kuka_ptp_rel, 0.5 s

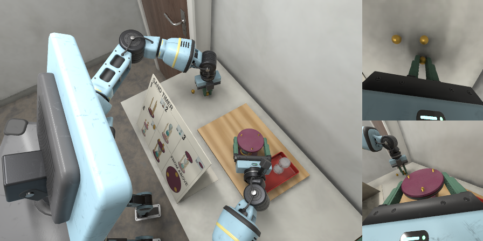R joints 83 -1 -56 58 -68 38 112, 613 188 133, 16 98 -14, 99 -17 -1, 95. L joints 128 66 -124 81 -81 70 -69, 503 518 19, -1 0 -100, 99 16 -1, 16. Torso joints 421. Base. Camera 402 -124 886, -4 50 -86, 99 -9 -10

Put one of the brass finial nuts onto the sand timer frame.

R: PTP_REL {A1 0.00, A2 -0.02, A3 0.04, A4 -0.07, A5 0.03, A6 0.04, A7 -0.06}
R: GRIP(84.0)
L: PTP_REL {A1 5.30, A2 -1.45, A3 2.84, A4 2.42, A5 0.40, A6 7.49, A7 34.05}
L: GRIP(9.9)
